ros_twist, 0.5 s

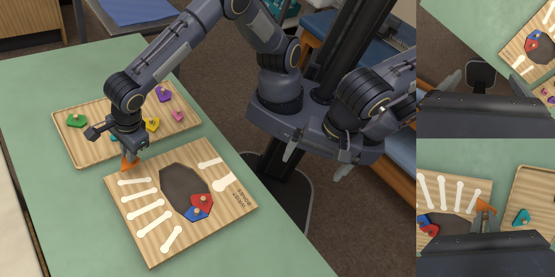R 512 -471 92, 0 0 -100, -38 -92 0, 13. L 445 -38 240, 0 0 -100, 0 -100 0, 110. Base. Camera 946 -198 787, -64 -11 -76, -35 93 16

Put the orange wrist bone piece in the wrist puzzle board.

right_twist: {linear: {x: 0.030, y: 0.159, z: 0.000}, angular: {x: 0.00, y: 0.00, z: -1.42}}
right_gripper: {position: 0.000}
left_twist: {linear: {x: 0.000, y: 0.000, z: 0.000}, angular: {x: 0.00, y: 0.00, z: 0.00}}
left_gripper: {position: 0.110}
cmd_vel: {linear: {x: 0.000, y: 0.000}, angular: {z: 0.000}}
